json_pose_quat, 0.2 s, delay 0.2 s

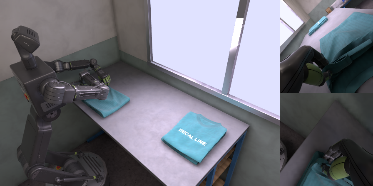R 331 169 45, 1 -24 -97, -3 97 -24, 3, tips 16 40 122, 21 58 124, 4 58 124, -13 56 122, -28 58 109. L 533 176 48, 2 -31 -95, -4 95 -31, 2, tips 16 -40 123, 21 -57 125, 3 -57 126, -12 -52 122, -28 -53 109. Base. Camera -159 -1192 1061, 49 63 -60, 75 -65 -7
{"right": {"position": [0.331, 0.169, 0.045], "rotation": [0.002, -0.013, 0.993, -0.121], "gripper": 0.003, "thumb": [0.016, 0.040, 0.122], "index": [0.021, 0.058, 0.124], "middle": [0.004, 0.058, 0.124], "ring": [-0.013, 0.056, 0.122], "little": [-0.028, 0.058, 0.109]}, "left": {"position": [0.533, 0.176, 0.048], "rotation": [0.009, -0.020, 0.988, -0.155], "gripper": 0.002, "thumb": [0.016, -0.040, 0.123], "index": [0.021, -0.057, 0.125], "middle": [0.003, -0.057, 0.126], "ring": [-0.012, -0.052, 0.122], "little": [-0.028, -0.053, 0.109]}, "base": [0.000, 0.000, 0.000]}

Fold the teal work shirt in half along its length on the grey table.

{"right": {"position": [0.330, 0.170, 0.043], "rotation": [0.003, -0.014, 0.993, -0.120], "gripper": 0.000, "thumb": [0.017, 0.044, 0.121], "index": [0.021, 0.054, 0.123], "middle": [0.004, 0.059, 0.124]}, "left": {"position": [0.533, 0.177, 0.045], "rotation": [0.009, -0.020, 0.988, -0.154], "gripper": 0.000, "thumb": [0.016, -0.047, 0.121], "index": [0.021, -0.052, 0.123], "middle": [0.004, -0.054, 0.124], "ring": [-0.012, -0.051, 0.122]}}
